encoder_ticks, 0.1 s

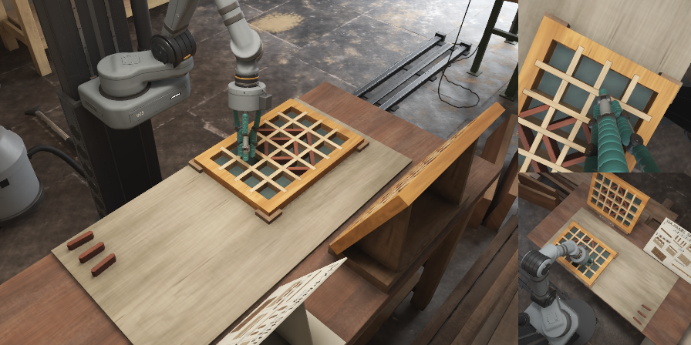R joints -61 52 16 131 -43 31 52, 462 109 75, 20 -23 -95, -36 -92 15, 21. Torso joints 652. Base. Camera 1186 -592 963, -50 52 -69, 72 70 1
1352,2645,2235,3544,1554,2397,2644,21,652,0,0,2048

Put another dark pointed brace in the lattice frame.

1418,2686,2216,3574,1552,2366,2605,20,652,0,0,2048
